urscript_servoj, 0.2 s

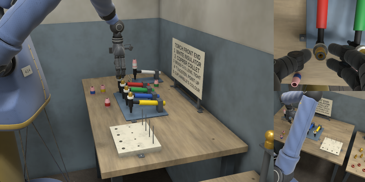R joints 135 -4 -116 111 -47 33 -81, 555 217 139, 0 -1 -100, 29 -96 1, 28, tips 0 -26 177, 15 25 178, -15 24 178. Torso joints 538. Base. Camera 731 -1221 611, -5 93 -37, 100 4 -2
servoj([2.3619, -0.0658, -2.0244, 1.9291, -0.8236, 0.5752, -1.4066])
rq_move(208)
set_thumb([0.000, -0.026, 0.177])
set_index([0.015, 0.025, 0.178])
set_middle([-0.015, 0.024, 0.178])
set_torso([0.538])
set_base([0.000, 0.000, 0.0000])

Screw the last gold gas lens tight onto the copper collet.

servoj([2.4082, -0.0846, -2.0715, 1.9384, -0.7438, 0.5896, -1.8231])
rq_move(223)
set_thumb([0.000, -0.021, 0.177])
set_index([0.015, 0.020, 0.178])
set_middle([-0.015, 0.019, 0.178])
set_base([0.000, 0.000, 0.0001])
